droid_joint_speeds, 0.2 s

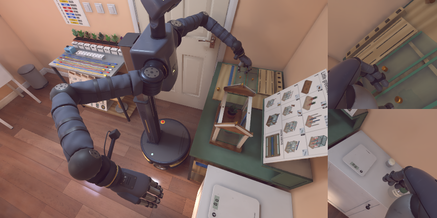R joints 76 144 -74 105 127 -65 -42, 161 -620 358, 0 0 -100, 100 0 0, 96, tips 15 -12 123, 21 106 124, 4 106 125, -13 107 122, -28 104 102. L joints 73 67 -99 89 64 -31 31, 575 401 82, 0 0 -100, -99 11 0, 28, tips 15 -25 124, 23 -68 125, 6 -68 125, -10 -40 66, -22 -39 60. Torso joints 775. Base. Camera 299 -697 913, -22 57 -79, 96 27 -8

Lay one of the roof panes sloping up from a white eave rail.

[0.00, 0.00, 0.00, 0.00, 0.00, 0.00, 0.01, 0.00, 0.000, 0.000, 0.000, 0.000, 0.000, 0.000, 0.000, 0.000, 0.000, 0.000, 0.000, 0.000, 0.000, 0.000, 0.000, -0.12, -0.07, 0.00, -0.10, -0.08, 0.11, 0.06, 0.70, 0.000, 0.000, 0.000, 0.000, 0.000, 0.000, 0.000, 0.000, 0.000, 0.000, 0.000, 0.000, 0.000, 0.000, 0.000, 0.000, 0.000, 0.000, 0.00]
